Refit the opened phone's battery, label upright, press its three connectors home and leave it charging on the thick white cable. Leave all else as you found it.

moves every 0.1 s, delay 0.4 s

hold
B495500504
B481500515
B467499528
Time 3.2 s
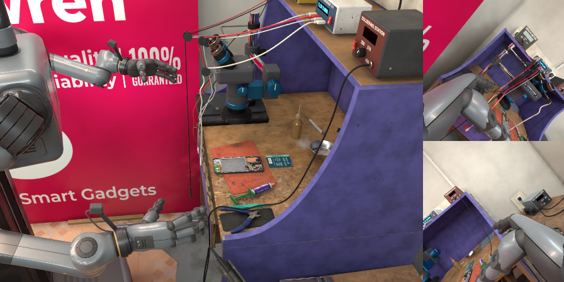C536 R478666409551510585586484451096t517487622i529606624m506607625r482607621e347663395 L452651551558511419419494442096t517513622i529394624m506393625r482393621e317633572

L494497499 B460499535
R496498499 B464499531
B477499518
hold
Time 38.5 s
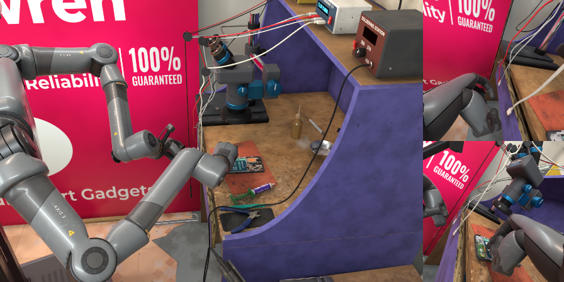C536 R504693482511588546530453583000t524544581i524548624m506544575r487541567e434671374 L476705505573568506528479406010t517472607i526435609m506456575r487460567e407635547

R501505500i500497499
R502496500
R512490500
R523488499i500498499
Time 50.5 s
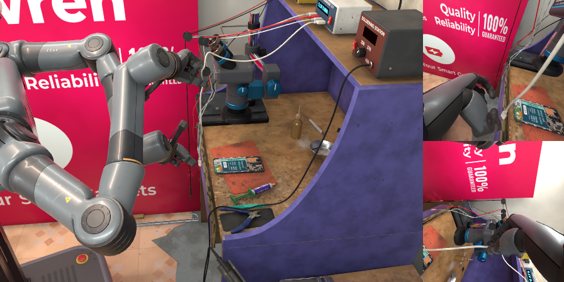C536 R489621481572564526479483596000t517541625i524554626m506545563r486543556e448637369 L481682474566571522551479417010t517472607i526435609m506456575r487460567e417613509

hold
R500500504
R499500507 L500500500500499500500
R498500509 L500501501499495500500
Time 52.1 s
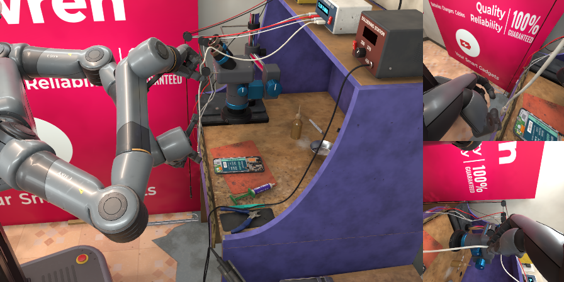C536 R488621489572565526480483596000t517541625i524554626m506545563r486543556e453637376 L481683476555574539578472444010t517472607i526435609m506456575r487460567e417620503

hold
hold
hold
hold
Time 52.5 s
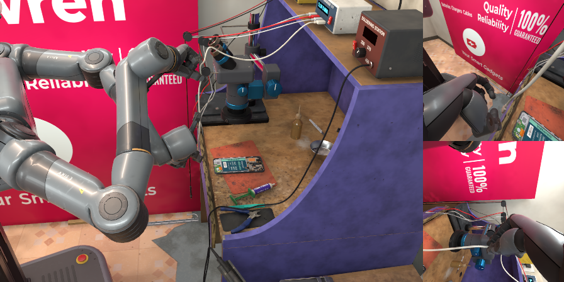C536 R488621489572564526479483596000t517541625i524554626m506545563r486543556e453637377 L481683476552575541581471450010t517472607i526435609m506456575r487460567e417621502

hold
hold
hold
hold
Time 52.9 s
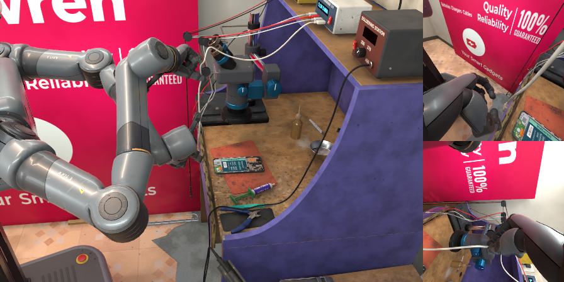C536 R488621489572564526479483596000t517541625i524554626m506545563r486543556e453637377 L482683476552575541581471450010t517472607i526435609m506456575r487460567e417621502

L500500501500501500500
L503500505500504499500
L507500508501506499500
L509500509501505499500
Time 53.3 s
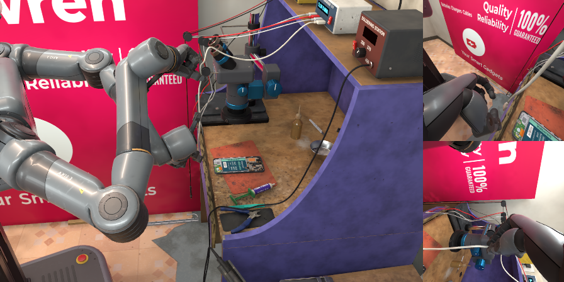C536 R488621489572564526479483596000t517541625i524554626m506545563r486543556e453637377 L482683476552575541581471450010t517472607i526435609m506456575r487460567e417621502

L509500508500503500500
L507501507
L506500506
hold
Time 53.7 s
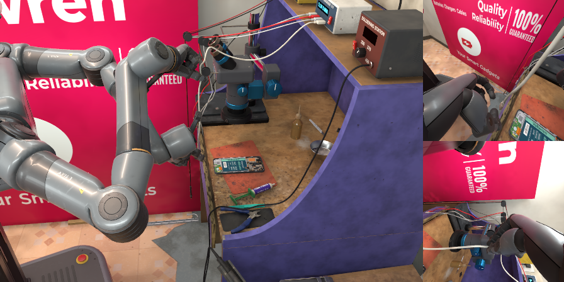C536 R488621489572564526479483596000t517541625i524554626m506545563r486543556e453637377 L484683479556574539578471444010t517472607i526435609m506456575r487460567e417620504

L501500501
hold
Lt500495500i500505500
hold
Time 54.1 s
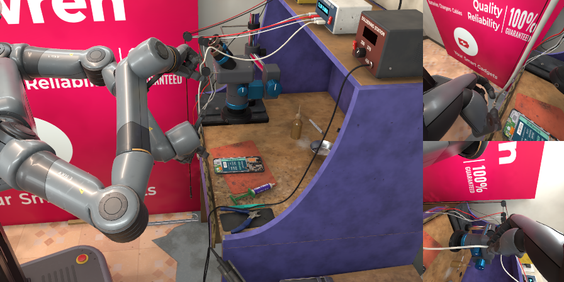C536 R488621489572564526479483596000t517541625i524554626m506545563r486543556e453637377 L487683482556574538577471443010t517472607i526435609m506456575r487460567e417621505

Li500505500
Li500505500
Li500505500
Lt500498500i500505500
Lt500499499i500503498
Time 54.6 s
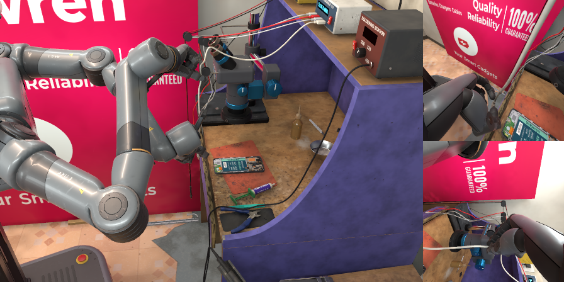C536 R488621489572564526479483596000t517541625i524554626m506545563r486543556e453637377 L487684482556574538577471443004t517468607i525439609m506456575r487460567e417621505

Lt501493496i499507495m500500498r500500498
Lt502487493i499512491m500500497r500500497
Lt503485493i499513491m500500497
Lt503484493i499515491m500500497r500500497
